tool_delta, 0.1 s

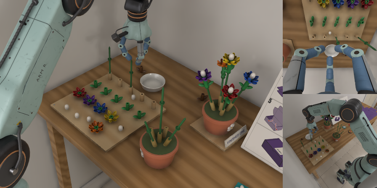R -6 690 1017, -1 100 2, -27 -2 96, 28, tips 0 -22 146, 19 11 147, -19 11 146. Base. Camera 1658, 1 64 77, 100 -2 0

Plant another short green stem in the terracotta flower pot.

R509530527501499502501t500500500i501500500m500500500 B500500500
